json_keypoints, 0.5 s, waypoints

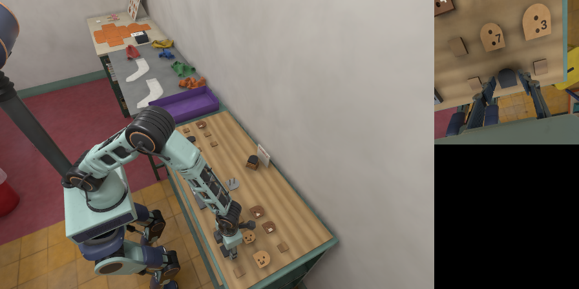R 375 -315 42, -1 0 -100, 0 -100 0, 61. Base. Camera 216 -612 995, 28 62 -73, 90 -44 -3
{"arm": {"points": [375.5, -314.8, 162.0, 374.7, -274.1, 42.1, 374.4, -355.1, 41.9]}, "base": [0.0, 0.0, 0.000]}

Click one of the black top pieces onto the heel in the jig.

{"arm": {"points": [375.3, -314.9, 162.3, 374.1, -283.6, 42.4, 374.2, -345.5, 42.2]}, "base": [-0.2, 0.3, 0.000]}
